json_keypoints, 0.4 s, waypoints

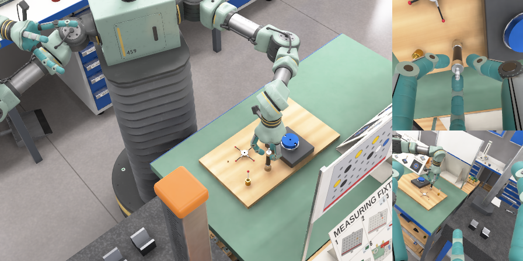R 266 -256 483, 65 75 -7, 74 -65 -17, 142, tips 0 -82 147, 71 41 147, -71 41 147. L 584 272 111, 0 0 -100, -61 79 0, 27, tips 0 22 147, 18 -11 146, -18 -11 146. Base. Camera 1440 -167 1370, -62 15 -77, 32 95 -7
{"right": {"points": [187.7, -346.5, 491.1, 206.4, -203.0, 496.4, 325.8, -309.1, 468.7], "thumb": [0.0, -81.8, 146.7], "index": [70.7, 40.8, 146.7], "middle": [-70.7, 40.8, 146.7]}, "left": {"points": [583.8, 271.6, 230.9, 569.7, 290.3, 110.9, 598.0, 253.2, 110.9], "thumb": [0.0, 22.0, 146.6], "index": [18.1, -10.7, 146.2], "middle": [-18.1, -10.7, 146.2]}, "base": [0.0, 0.0, 0.000]}

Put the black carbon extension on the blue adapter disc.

{"right": {"points": [187.9, -346.6, 491.0, 206.6, -203.1, 496.3, 326.0, -309.2, 468.8]}, "left": {"points": [584.2, 271.4, 227.2, 575.2, 283.1, 107.2, 593.1, 259.7, 107.2], "thumb": [0.0, 10.4, 146.9], "index": [8.7, -4.9, 146.5], "middle": [-8.7, -4.8, 146.5]}}
